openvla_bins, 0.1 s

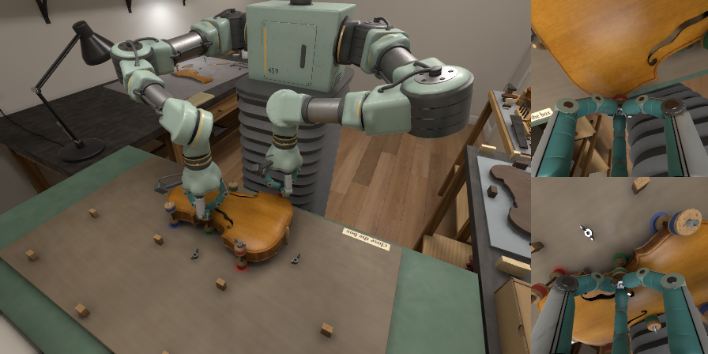R -146 86 663, 0 78 62, 1 -62 78, 8, tips 0 -12 132, 16 4 133, -5 6 132. L 48 35 728, 0 78 62, -95 -19 25, 9, tips 0 13 132, 11 -5 132, -11 -6 132. Base. Camera 1392, 0 -78 -62

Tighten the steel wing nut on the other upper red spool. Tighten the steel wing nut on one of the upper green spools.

128 128 128 128 149 145 0 128 128 128 128 128 128 128 128 128 128 128 128 128 150 145 0 128 128 128 128 128 128 128 128 128 128 128 128
